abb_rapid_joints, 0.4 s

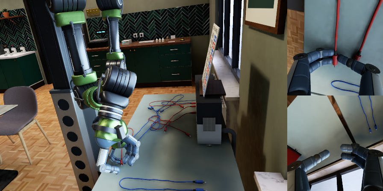R joints 45 -3 120 -34 -95 -114, 320 -538 298, 15 -6 -99, 47 88 2, 24, tips 0 -21 129, 12 20 130, -12 20 131. L joints -89 6 59 -39 -73 -59, 147 -163 0, -3 -14 -99, 97 25 -7, 7, tips 0 13 128, 12 -11 130, -12 -12 131. Torso joints 811. Base. Camera 512 -962 679, -24 90 -36, 97 21 -11
T_ROB_R: MoveAbsJ [45.3,-3.1,120.4,-34.3,-94.7,-113.9], vmax, fine, tool0;
T_ROB_R: g_MoveTo 24.2;
T_ROB_R: Set_thumb [0.0,-21.1,129.3];
T_ROB_R: Set_index [11.5,20.2,130.4];
T_ROB_R: Set_middle [-11.5,20.2,130.5];
T_ROB_L: MoveAbsJ [-89.2,5.9,59.1,-38.7,-72.9,-58.9], vmax, fine, tool0;
T_ROB_L: g_MoveTo 7.3;
T_ROB_L: Set_thumb [0.0,12.9,127.5];
T_ROB_L: Set_index [11.5,-10.6,130.1];
T_ROB_L: Set_middle [-11.5,-12.4,131.0];
Set_torso [811.5];
Set_base [0.0,0.0,0.0];

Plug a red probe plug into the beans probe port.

T_ROB_R: MoveAbsJ [45.2,-3.1,120.4,-34.3,-94.8,-113.9], vmax, fine, tool0;
T_ROB_R: g_MoveTo 24.7;
T_ROB_R: Set_thumb [0.0,-21.4,130.0];
T_ROB_R: Set_index [11.5,20.5,130.5];
T_ROB_R: Set_middle [-11.5,20.5,130.6];
T_ROB_L: MoveAbsJ [-89.2,6.0,57.9,-38.7,-72.1,-58.3], vmax, fine, tool0;
T_ROB_L: g_MoveTo 0.0;
T_ROB_L: Set_thumb [0.0,1.6,120.4];
T_ROB_L: Set_index [11.5,-2.1,125.0];
T_ROB_L: Set_middle [-11.5,-0.8,124.5];
